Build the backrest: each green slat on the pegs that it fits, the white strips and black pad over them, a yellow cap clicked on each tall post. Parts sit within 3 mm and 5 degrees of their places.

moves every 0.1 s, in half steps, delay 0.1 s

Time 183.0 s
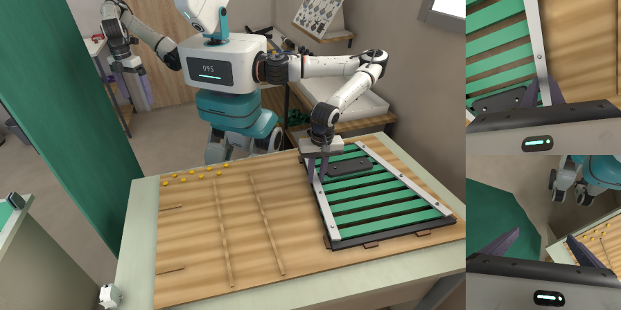C540 R392617489501600500586500450128e370546561 L555671412500600500400500500025e606593466

hold
L500500500500500500500
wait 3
L500500500500500500510
L500500500500500500507
hold
hold
L500494500
L500472500
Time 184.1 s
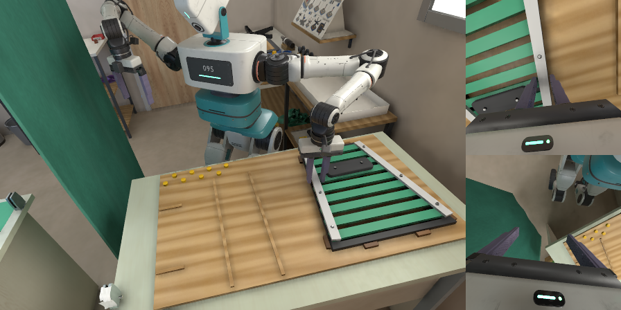C540 R392617489501600500586500450128e370546561 L555671412500600500400500500035e606593466

L489452499
L461442497
L428450498500500500495
L406472497
L394492499
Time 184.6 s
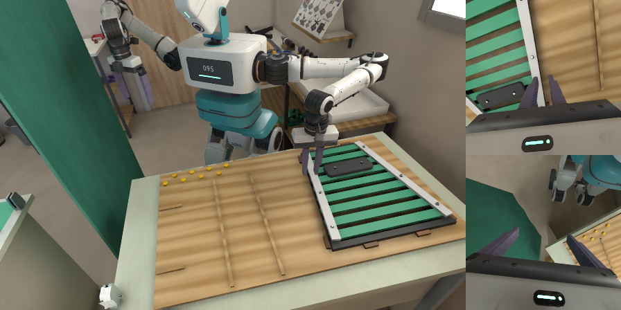C540 R392617489501600500586500450128e370546561 L546660412500600500400500500027e604594460

L391500504
L391502509
L391502516
L392500523e420508413
L394500531e413506421
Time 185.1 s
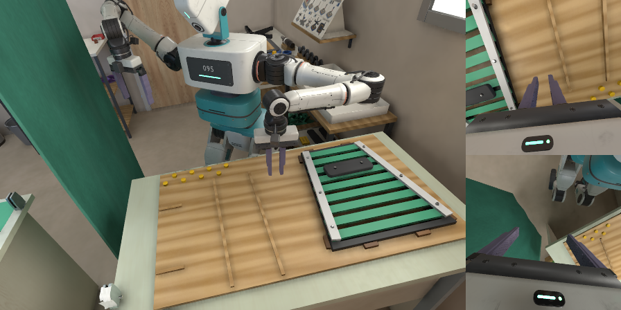C540 R392617489500600500586500450128e370546561 L517659413501600500400501500027e589598433

L397500539e407502429
L399500548
L402500551
L403500552
L407502554
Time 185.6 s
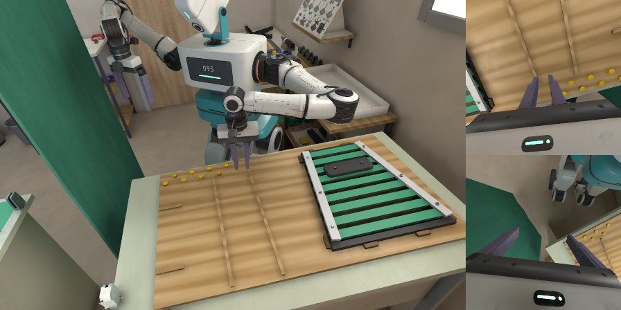C540 R392617489500600501586500450128e370546561 L488659425501600499400501500027e562599413

L414506549
L431514540
L457526524
L480534512
L494536503
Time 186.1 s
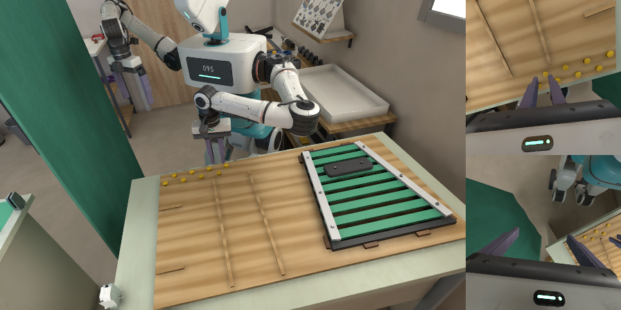C540 R392617489500600501586500450128e370546561 L468662436501600500400501499027e537602407

L500530500
L502516501
L500504500
hold
hold
L500514500
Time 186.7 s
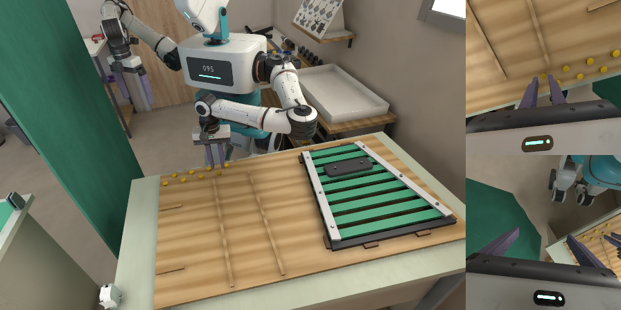C540 R392617489501600500586500450128e370546561 L468668436500600500400500500027e536605407

L500528500
L500532500
L500528500
L500526500
L500522500
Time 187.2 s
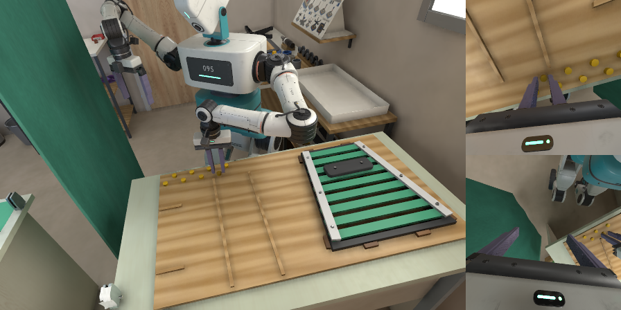C540 R392617489501600500586500450128e370546561 L467674436500600500400500500027e537608408

L500512500
hold
hold
L500500500500500500473
hold
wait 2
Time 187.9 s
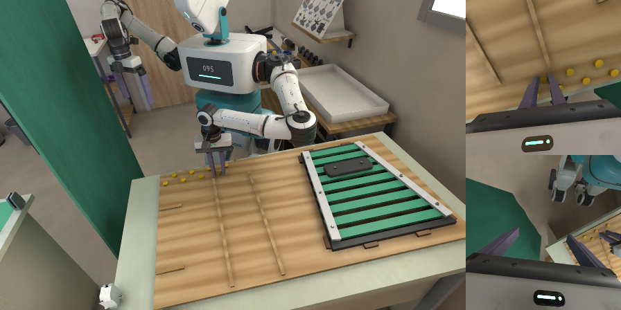C540 R392617489501600500586500450128e370546561 L468677437500600500400500500027e537610408

hold
hold
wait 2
L500478500e499482497
L501450498
L506424494
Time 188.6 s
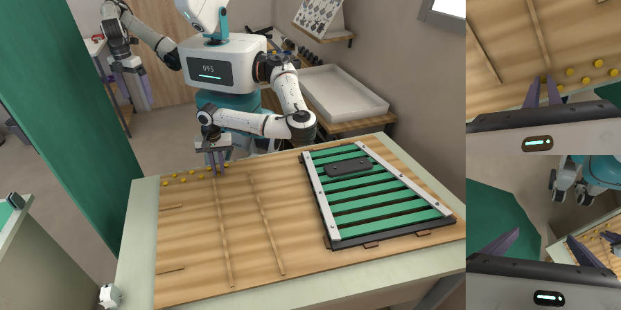C540 R392617489501600500586500450128e370546561 L468675437500600500400500500018e537609408

L517416489
L547438473
L575470454
L590490447
L593498446
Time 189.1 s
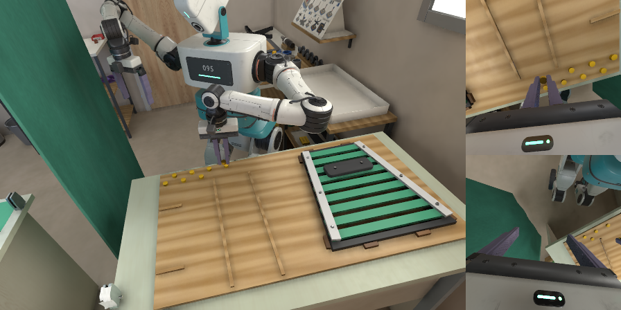C540 R392617489501600500586500450128e370546561 L477659431500600500400500500018e549600409

L593502450
L596502454
L595500459
L598500462
L601500469
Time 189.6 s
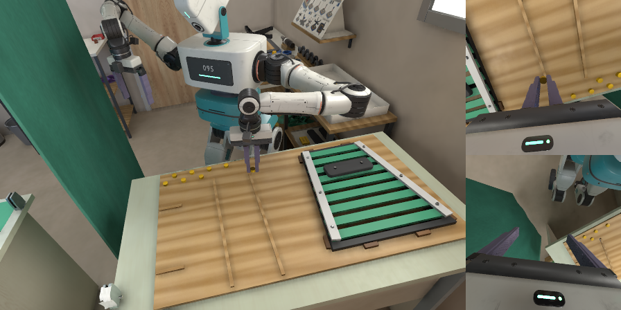C540 R392617489501600500586500450128e370546561 L503659417499600500400499500018e578599423

L604500477
L603500486
L604500493
L606500501e555488596
L604500509e546494600
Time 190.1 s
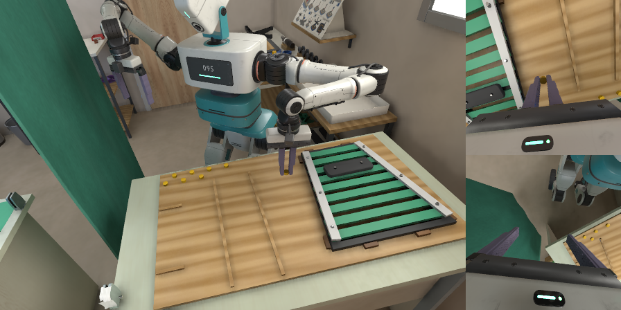C540 R392617489501600500586500450128e370546561 L531659412500600500400500500018e599595446

L602500517
L603500524
L602500530
L597500535e510496599
L579508531e505502583
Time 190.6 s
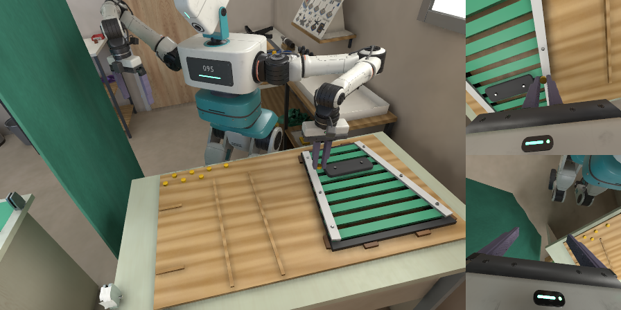C540 R392617489501600500586500450128e370546561 L560659417499600500400499500018e608592476

L558516523
L536524513
L517528507
L505518503
hold
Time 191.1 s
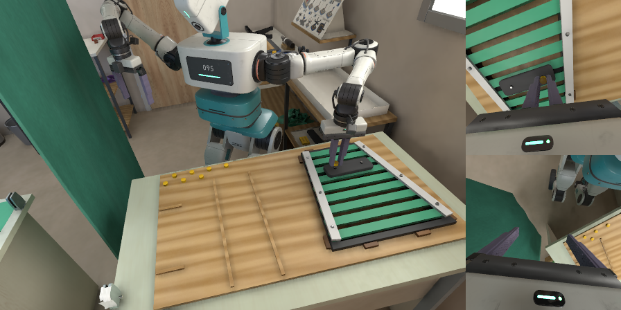C540 R392617489501600501586500450128e370546561 L574663423500600500400500500018e608592490

hold
hold
L501500498
hold
L501502498
L500504500
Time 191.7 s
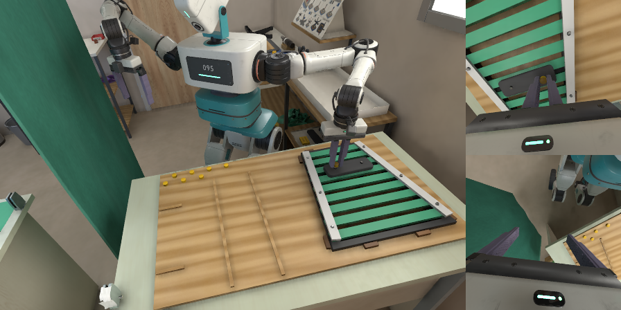C540 R392617489501600500586500450128e370546561 L574664423500600500400500500018e608592490

L500506500
L500510500
L500512500
L500510500
L502514501
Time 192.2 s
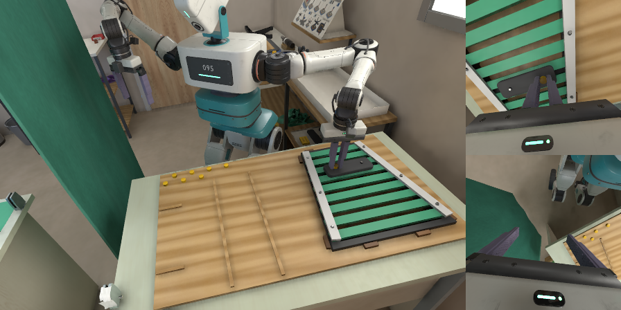C540 R392617489501600500586500450128e370546561 L574666423500600500400500500018e608592490

L500512500
L500516500
L502520501
L501502498
L503500499
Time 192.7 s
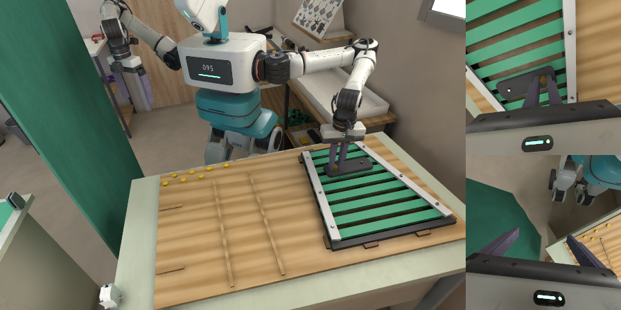C540 R392617489501600500586500450128e370546561 L574667423500600499400500500018e608592489

hold
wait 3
L502500501500500500510
L502500501500500500509
hold
hold
